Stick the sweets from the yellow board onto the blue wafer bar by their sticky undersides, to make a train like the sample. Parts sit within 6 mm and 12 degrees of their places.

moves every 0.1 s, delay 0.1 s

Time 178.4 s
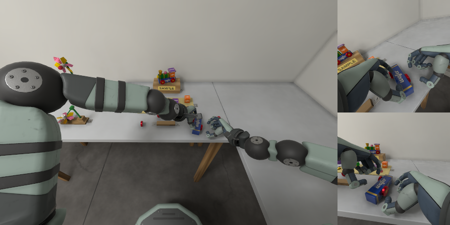C547 R542613330428564527527489596024t514514591i513564592m505537562r492534555e624562253 L531607333548587486473500404024t513486590i513435591m506463563r492466555e441534293 E500547

R493508505 L508509501
R493503502 L504507499
R493501501 L501505498
R493500501 L499505499
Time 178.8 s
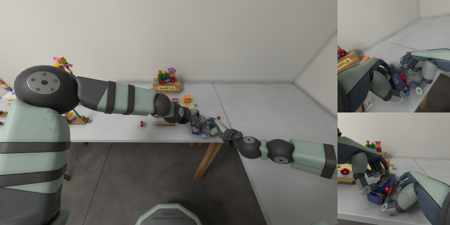C547 R539617332428564527527489596024t514514591i513564592m505537562r492534555e621559259 L535611333548587486472500404024t513486590i513435591m506463563r492466555e445536295 E500547

R494499501 L499505500
R496499500 L499504500
hold
L499501498
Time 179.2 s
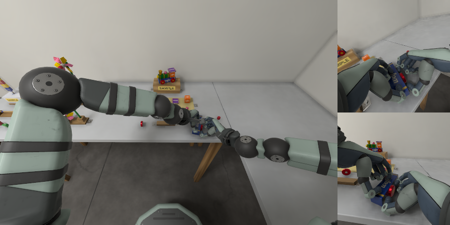C547 R537617332428564527527489596024t514514591i513564592m505537562r492534555e619558263 L535612334548587486472500404024t513486590i514435591m506463563r492466555e446537296 E500547

hold
hold
L499502499i499499501
L500503499
Lt499501501
R499500500 L499503498
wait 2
Ri500499500
Rt500504500i500496500
Ri500495500 Li499498502
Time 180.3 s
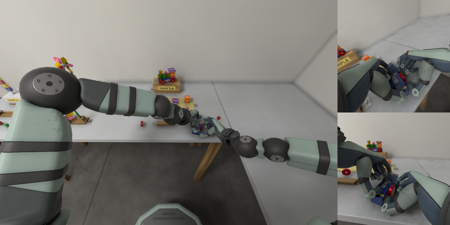C547 R537617333428564527527489596023t514514591i513563592m505537562r492534555e619558263 L535612334548587487473500404024t513486590i513435591m506463563r492466555e446537296 E500547

Ri501495500 Lt499502501
Rt500503500i500495500
Ri501495500
Rt501503500i501495500
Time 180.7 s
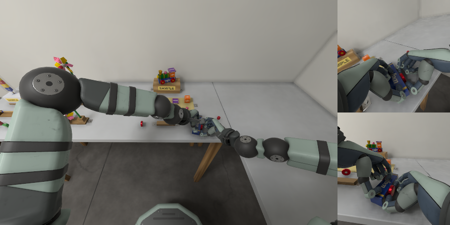C547 R537617333428564527527489596016t514519591i514558592m505537562r492534555e619558263 L535612334548587487473500404024t513486591i513436591m506463563r492466555e446537296 E500547

R498499499500500501500t501503500i500501500
Rt500499499i500499499
R498499499500500500500t500502498i501495498m500500499r500500499 Li499497501
Rt500505498i501492497m500500497r500500497
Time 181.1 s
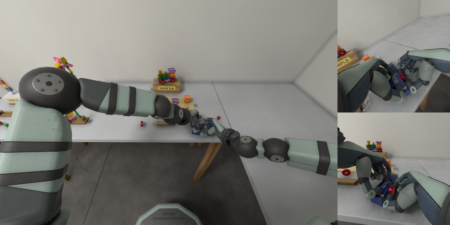C547 R537617333428563528527490596015t514520590i514557591m505537562r492534555e619558263 L535612334548587487473500404024t513486591i513436592m506463563r492466555e446537296 E500547

Rt500507498i501492497 Li499497501
Rt500508498i501492497m500500497
Rt501507498m500500497r500500498 Li499497501
Rt501505498i501494498r500500498
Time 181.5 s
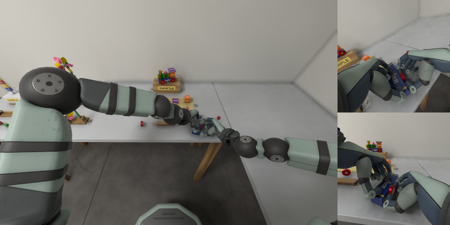C547 R537617333428564528527490596013t514521590i514556591m505537559r492534552e619558263 L535612334548587487473500404024t513486591i513435591m506463563r492466555e446537296 E500547

Rt501506498i501493498m500500497r500500498 Li499497501
Ri502492497r500500498
Rt501507498i502491497m500500498r500500498 Li499497501
Rm500500498r500501498
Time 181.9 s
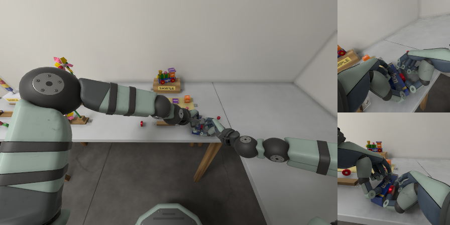C547 R537617333428564528527490596013t514521591i515556591m505537555r492534550e619558263 L535612334548587487473500404024t513486591i513435591m506463563r492466555e446537296 E500547

Ri501491497r500501498 Lt500502500i499497501
Rm500501498
R499499500 L499504497
R500499500r500501499 L499503496t500501500
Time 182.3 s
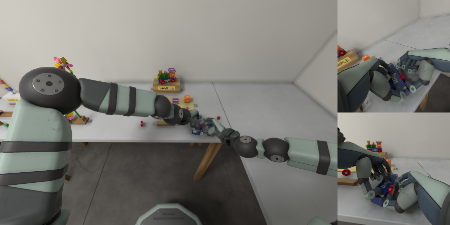C547 R537617333428564528527490596013t514521591i515556592m505537553r492535548e619558263 L535612334548587487473500404025t513487590i513435591m506463563r492466555e446537296 E500547

L498503495
R500499500t500505497i501493497 L498503495t499498500i500503500m500500499
Rt500503498i501496498 L498504495t500494499i501508498m500500497r500500498
Rt500502498m500500501r500500501 Lt500491498i501511497
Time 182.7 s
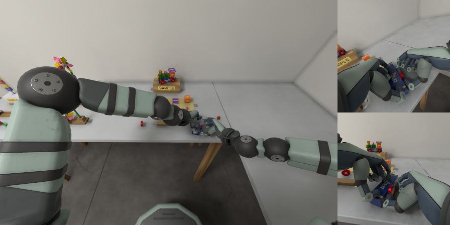C547 R537616333428564528527490596013t514521591i515556592m505538553r492536547e619558263 L534612332548587487473501404025t514487590i513434591m506463562r492466555e445537295 E500547

Lm500500497r500500498
Lt499504501i499495502m500500502r500500502
Rm500500501 Lt499508502
Lt498509502
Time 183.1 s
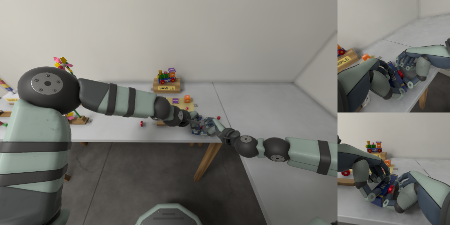C547 R538616333428564527527490596013t515521590i515556592m505538554r492536548e619558263 L534613332548587486472500404017t515481589i514440590m506463561r492466554e445537295 E500547

Lt497507501i499495501
Lt497506501
R500500500 Lt498505500i499496501
R501499501 L499503498
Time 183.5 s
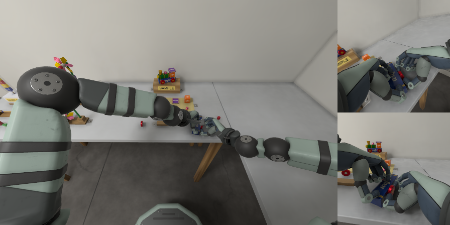C547 R538616333428564528527490596013t515521590i515556592m505538554r492536548e620558263 L534612332548586486472500404026t514488591i513435591m506463562r492466556e445537295 E500547

R501499501
R500499501 Lt498502500
R500499501 Lt498501500
Li500498502
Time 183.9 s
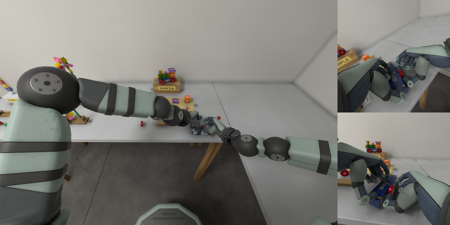C547 R538616334428564528527490596013t515521590i515556592m505538554r492536548e620558262 L534612332548587486473500404027t514489591i513434591m506463562r492466556e445537295 E500547

Lt499500500
Lt499499499i500499501
Li499499501
Lt500499499
Lt500499499
R501497499 L498500498t500499500
R504495500 L497495499i499500501
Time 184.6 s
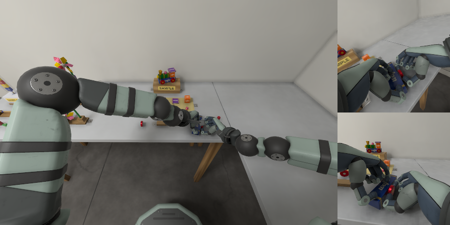C547 R538616334428564527527490596013t515521590i515556592m505538554r492536548e620558262 L534612332548587487472501404026t514487590i513434591m506463562r492466556e445537295 E500547

R508492505 L494486501e490497498
R511490513500500499500 L489478504500500498500i500501500e483496496
R511491516 L487481511500501492500
R508492514 L487491518500501486500i500501499
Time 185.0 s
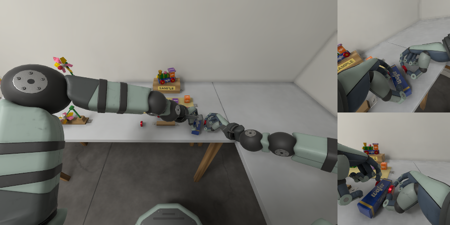C547 R542613338428564528527490596013t515521590i515556592m505538554r492536548e620557260 L531606333550586486472501404025t514487590i513434592m506463562r492466556e441535294 E500547

R506494511 L488501523500501483500
R504496507 L489507523500501482500
L490511518500500485500
L492511513500500489500
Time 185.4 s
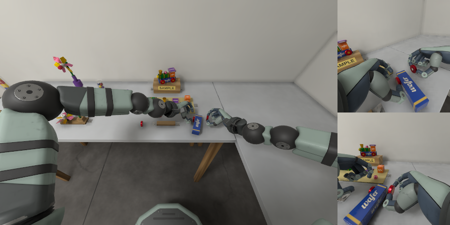C547 R545611342428564527527490596013t515521590i515556592m505538554r492536548e620556260 L528607343568571485472507404025t514487590i513435591m506463562r492466556e429545297 E500547

L495509508501500492500
L497507505500500495500
L498504502
L499501500500500499500
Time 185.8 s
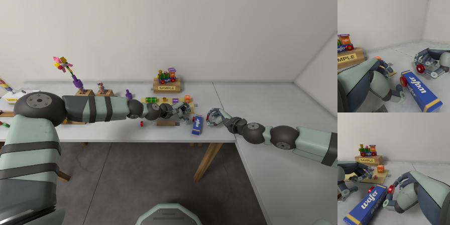C547 R545611342428564527527490596013t515521590i515556592m505538554r492536548e620556260 L526610347575564485473510404025t514487590i513435591m506463562r492466556e425554299 E500547

hold
hold
hold
L503506497
L508513496500501500500
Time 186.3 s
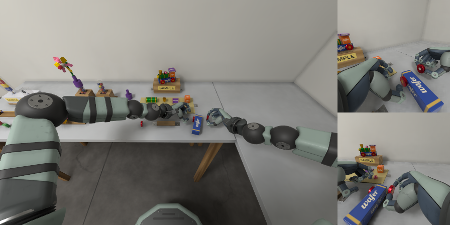C547 R545611342428564527527490596013t515521590i515556592m505538554r492536548e620556260 L526610347576564485473510404025t514487590i513435591m506463562r492466556e425555299 E500547

L509513496
L506507497
L505503497
R499499499 L505501497
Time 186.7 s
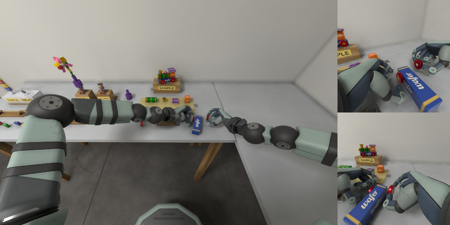C547 R545611342428564527527490596013t515521590i515556592m505538554r492536548e620556260 L529615345575564485472510405025t514487590i513435591m506463562r492466556e427558301 E500547

L505500498
Rt499502499i500495498 L504499498
L502499498
hold
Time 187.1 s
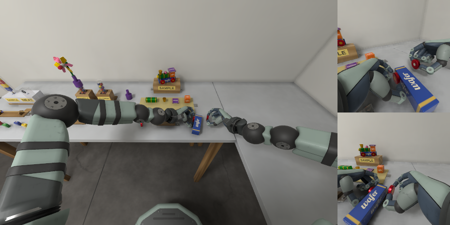C547 R545611342428564527527490596013t515521590i515556592m505538554r492536548e620556260 L532616345575564485472510405025t514487590i513435591m506463562r492466556e429558302 E500547

hold
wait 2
Lt500498500i500503500
Lt500496500i501505500
hold
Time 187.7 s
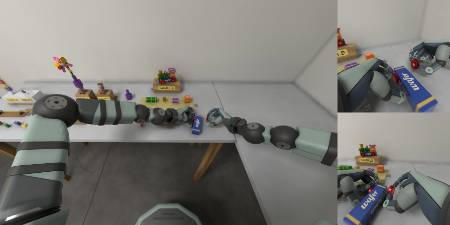C547 R545611342428564527527490596013t514521591i514556592m505538554r492536548e620556260 L532616345575564485472510405023t513486590i513436591m506463562r492466556e429558302 E500547

Lt500497500i500505500
Li500505500
Lt500498500i500505500
Lt501497500i501505500
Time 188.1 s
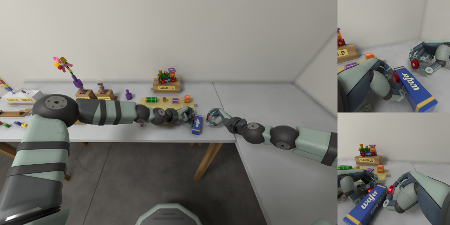C547 R545611342428564527527490596013t514521591i514556592m505538554r492536548e620556260 L532616345575564485472510405016t513482590i514443591m506463562r492466556e429558302 E500547

Lt501496500i501505500
Lt500499500i500502499
Lt500496499i501504498m500500498r500500498
Lt500493497i501507496m500500497
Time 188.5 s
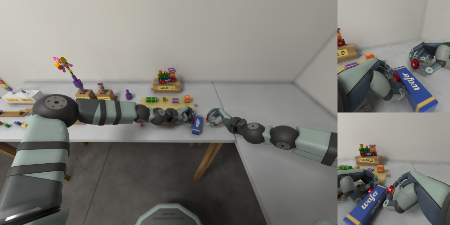C547 R545611342428564527527490596013t514521591i514556592m505538554r492536548e620556260 L532616345575564485472510405014t514481591i515445592m506463562r492466556e429558302 E500547

Lr500500497
Lt500492497i501509496m500500497
Li502510496r500500498
Lm500500497r500500498
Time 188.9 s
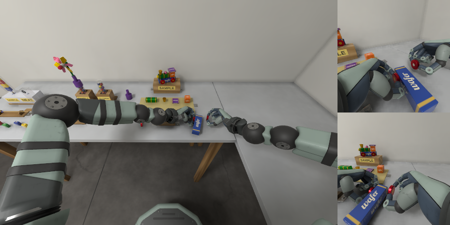C547 R545611342428564527527490596013t514521591i514556592m505538554r492536548e620556260 L532616345575564485472510405012t514479591i514445592m506463558r492466552e429558302 E500547

Lt500494498i502509497r500500498
Lt500496498i501506498m500500497r500500498
Lt500497498r500500498
Li500505498r500499498
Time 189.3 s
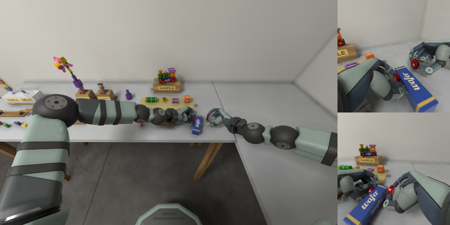C547 R545611342428564527527490596013t514521591i514556592m505538554r492536548e620556260 L532616345575564485472510405012t514479591i515445592m506463555r492466550e429558302 E500547

R497502500500501499500 L499499500
R492507502500502499500 L498497501
R489510502500502500500 L498497502501501501500
R492509501 L500498503
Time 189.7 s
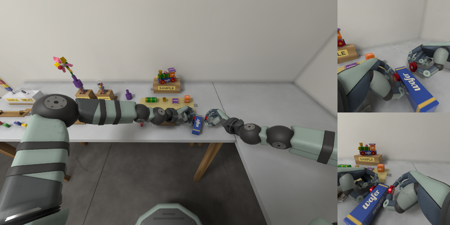C547 R543613342429565529529489595013t514521591i514556592m505538554r492536548e619555262 L531615345575564485472510405012t514479591i514445592m506463554r492465548e429558302 E500547

R496507500500501500500 L501500502500501501500
R499505499 L501502500
R499504499 L500502499
hold
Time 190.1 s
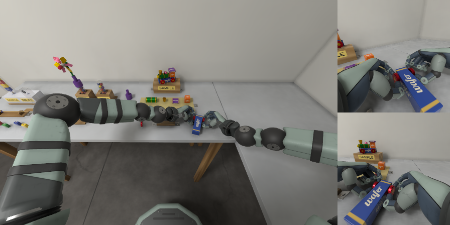C547 R542616343430565529530490595013t514521591i514556592m505538554r492536548e617555266 L532616346574565484470510405012t514479591i514445592m506463554r492465548e430558302 E500547

hold
hold
R500501499
hold
Rt499503499i501494498
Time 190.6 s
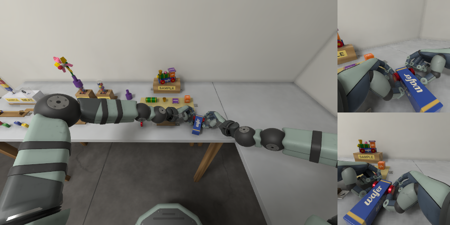C547 R542617343430565529530490595013t514521591i514556591m505538554r492536548e617555266 L532616346574565484470510405012t515479591i514444592m506463554r492465548e431558302 E500547

R499501499t499504498m500500499
Rt499505498i501493497
Rt499506498i501492497r500500499
Rt499505498i501493497 Lt499498499i501505498
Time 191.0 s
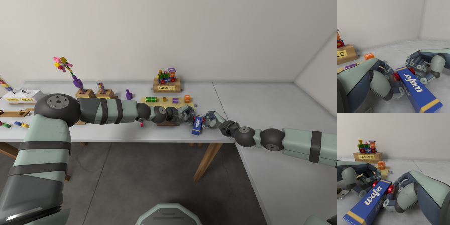C547 R542617343429564530530489595013t514521591i514556591m505538553r492536548e617556266 L532616346574565484470510405012t515479591i514444592m506463554r492465548e431558302 E500547

Rt500502499i500498499r499500500 Lt499499500i500502500
Rt500499500i500501500r500500501 Lt500501500i500499500
hold
Rt500498500i500501500 Lt500501500i500499500
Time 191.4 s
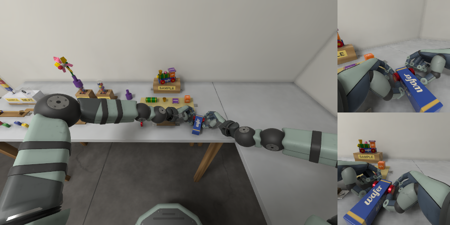C547 R542617343430565529530490595014t514521591i514557591m505538553r491536548e617556266 L532616346574565484470510405013t515480591i514443592m506463554r492465548e431558302 E500547

Ri500501500 Lt500502500i500499500
Rt499496500i499503500 Lt499504500i499497500
Rt499493500i499508500m500499503r500499502 Lt499507499i499492499m500500502r500501502
Rm500499506r500499504 Li499492499m500500505r500501504
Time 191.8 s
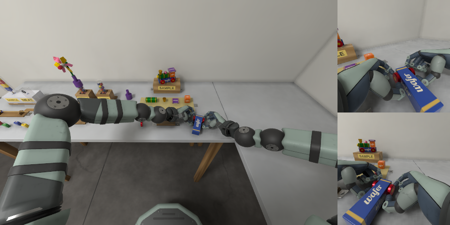C547 R542617343430565529530490595018t514518591i514559591m505538553r492536548e617556266 L532616346574565484470510405018t514483591i514441592m506463554r492465548e431558302 E500547

Rt500497500m500499506r500498505 Lt499503499i499495499r500501505
R500498499i500501500m500500505r500499504 L498499500m500500505r500500504
R504496498m500500503r500499503 L493496501t500499500r500500503
R509492496m500500502r500500502 L489491503m500500503
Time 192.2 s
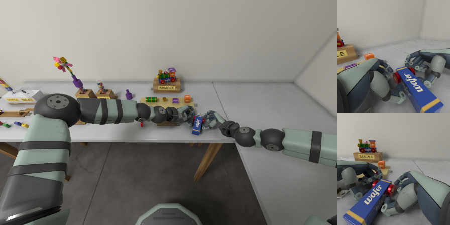C547 R542617343430565529530490595025t514513591i513565591m505536560r492534553e617556266 L532616346574565484470510405025t513487590i513434591m506463560r492466554e430558302 E500547

R511485495 L487482503
R508479494m500500501r500500501 L486476503501501500500
R495475493500498500500 L479474504501506501500
R479475493500497500500 L472477506501511502500
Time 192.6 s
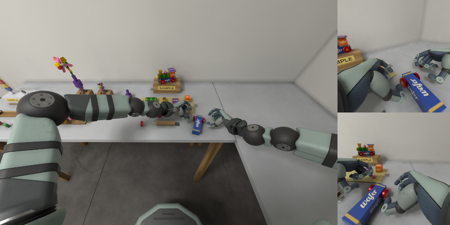C547 R546610341429564529530490595025t514513591i513565591m505536562r492534555e620556259 L526608348574565483469511406024t513486590i513434591m506463562r492466555e426554300 E500547

R463482492501496500500 L468485507502515502500
R453490492501495501500 L469494507502518502500
R449495491500494501500e472480534 L469499507502519503500
R449496491500493501500e468481534 L467500507502519503500
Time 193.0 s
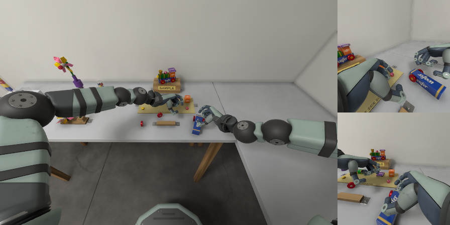C547 R530604338427564525524489597025t514513591i513565591m505536562r492534555e614547265 L513603351566569469448512415024t514486590i513434591m506463562r492466555e420552297 E500547

R450497490500493501500e464482532 L466501506502519503500
R450498490500494501500e461484531 L467501506502519503500
R449499490500494501500e458487529 L469503505502519503500
R450500491500494501500e456489527 L472505505502517502500
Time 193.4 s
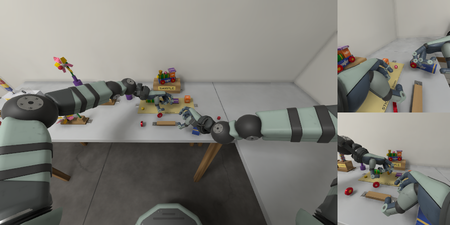C547 R508603334424563518514490598025t514513591i513565591m505536562r492534555e599539279 L499604354552573455426511433024t514486590i513434591m506463562r492466555e420555297 E500547

R450500491500494501500e456492524 L478505503501513502500
R450500491501494501500 L484505502501509501500
R454502491501494501500 L490504500501506501500
R459502492500495501500 L494502500500504501500
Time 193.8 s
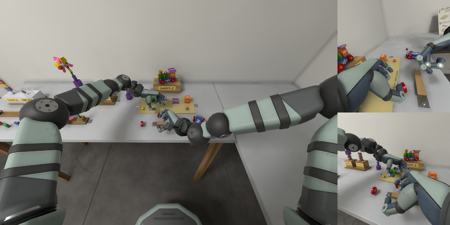C547 R487604330422562511506489599025t514513591i513565591m505536562r492534555e580535289 L490607355542575448416511447024t514486590i513434591m506463562r492466555e423559300 E500547

R470503494500497501500
R479503495501498500500
R488502497500498500500
R493501498
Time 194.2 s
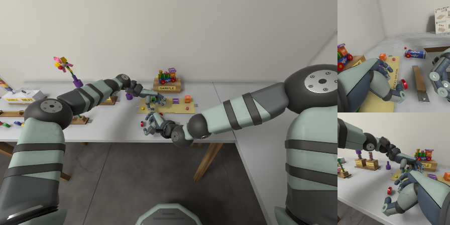C547 R475605327421561508501489599025t514513591i513565591m505536562r492534555e567535293 L489607355540575447414510450024t514486590i513434591m506463562r492466555e424561300 E500547

R497499499
hold
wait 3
R501500499
R502500499 L501499498
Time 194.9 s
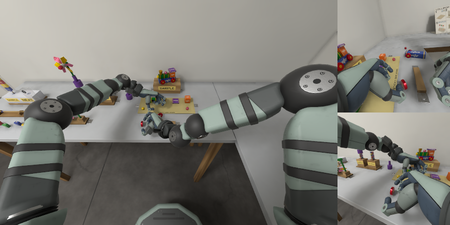C547 R473605327421561507500490599025t514513591i513565591m505536562r492534555e565535294 L489607355540575447414510449024t514486590i513434591m506463562r492466555e424561300 E500547

hold
hold
hold
L503507492
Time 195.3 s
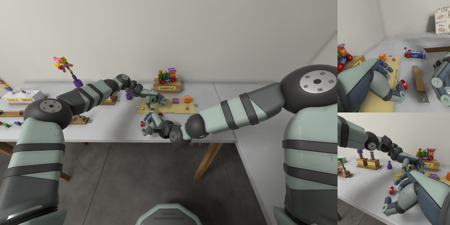C547 R474606327421561507500490599025t514513591i513565591m505536562r492534555e566535294 L489607355540575447414510449024t514486590i513434591m506463562r492466555e424560300 E500547

L506514486500499500500
L506514487
L504510492
R501499499 L502508496
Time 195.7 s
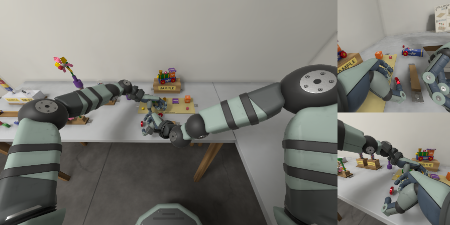C547 R474606327421561507500490599025t514513591i513565591m505536562r492534555e566535294 L491612351540575447415510449024t514486590i513434591m506463562r492466555e422560300 E500547

L501507497
L500506498
L500506499
hold
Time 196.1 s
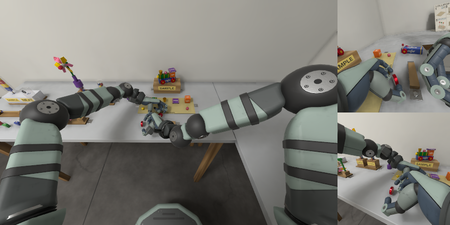C547 R474606327421561507500490599025t514513591i513565591m505536562r492534555e566535294 L491615350540575447415510449024t514486590i513434591m506463562r492466555e422561300 E500547

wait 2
Li500502500
L501500499t500496500i500505500
hold
Li500505500
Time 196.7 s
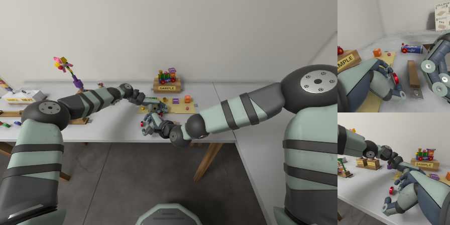C547 R474605327421561507500490599025t514513591i513565591m505536562r492534555e566535294 L491616351540575447415510449023t514485590i513436591m506463562r492466555e422562300 E500547

L499495500t500498500i500505500
L498491502i500505500
L497485505t501498500i501505500
L497482507500499500500t501497500i501505500
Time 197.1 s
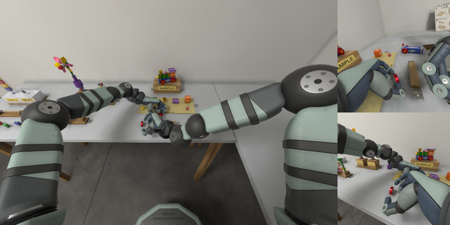C547 R474606327421561507500490599025t514513591i513565591m505536562r492534555e566535294 L491615351540575447415510449016t514482590i514443591m506463562r492466555e422561300 E500547

L498482510500494501500t501496500i501505500
R500500501 L499486512499489502500t500496500i500505500
R500502511 L500489514498485503500t500496500i500505500
R500504520 L502491516497483503500t500496500i500505500
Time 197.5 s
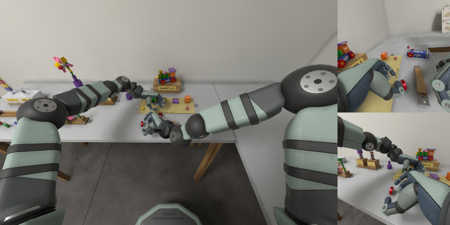C547 R474606328421561507500490599025t514513591i513565591m505536562r492534555e566535294 L490608356544575450419509442009t514478590i515449592m506463562r492466555e422558299 E500547

R501505522 L503492516497482503500t500496500i500505500
R501504519 L503493513497484503500t500496500i501505500
R501501513 L502494509498488503500t500497500i501505500
R501501507 L501496506499492502500t500496500
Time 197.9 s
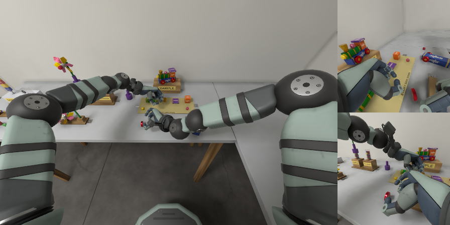C547 R474608336421561507500490599025t514513591i513565591m505536562r492534555e566539296 L490605363552575459436502423001t515473590i516455592m506463562r492466555e422554298 E500547

R501500503 L501497503500495501500t500496500
L501498501500497501500t500495500
R500499499 Lt500495500
L501499499500500500500t500495500
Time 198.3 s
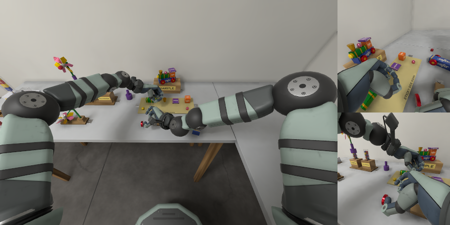C547 R474608339421561507500490599025t514513591i513565591m505536562r492534555e566540296 L491604365554576462443500418000t515469591i516458592m506463562r492466555e422552297 E500547

Lt500499499i500501499
Lt500498498i500503498m500500498r500500499
Lm500500497r500500498
Lr500500497
R499500499 Lt501498499m500500497
R495506498501498500500
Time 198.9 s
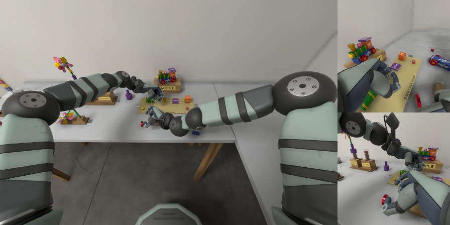C547 R474608339421561507500490599025t514513591i513565591m505536562r492534555e566540296 L491603365554576462443500418000t514467590i516458592m506463560r492466553e422552297 E500547

R490511496501497500500 Lr500499499
R490512496500497500500
R492509497500498500500
R495507498
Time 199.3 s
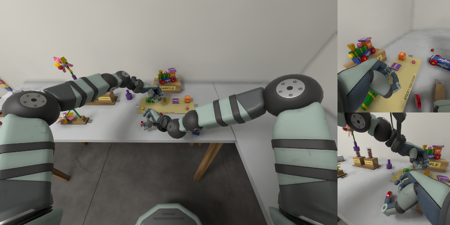C547 R471612338421561504497489599025t514513591i513565591m505536562r492534555e564543298 L491603365554575462443500418000t515467590i516458592m506463558r492465551e422552297 E500547

R498506498500499501500
R499505499
R500505499500500500500
R501505499
